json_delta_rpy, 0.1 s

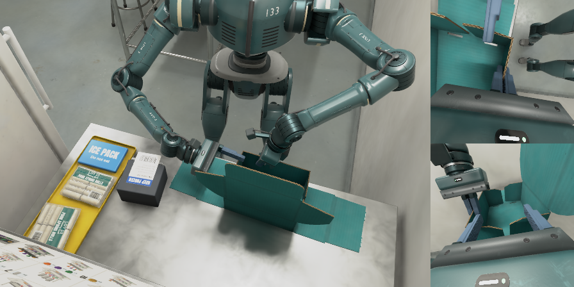R 499 7 101, 21 96 -16, 98 -21 1, 89. L 430 80 63, -8 -30 -95, -98 21 2, 2. Base. Camera 1072 44 1005, -59 -10 -80, -15 99 -1

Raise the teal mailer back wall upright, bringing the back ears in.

{"left": {"grip": 0.01}}
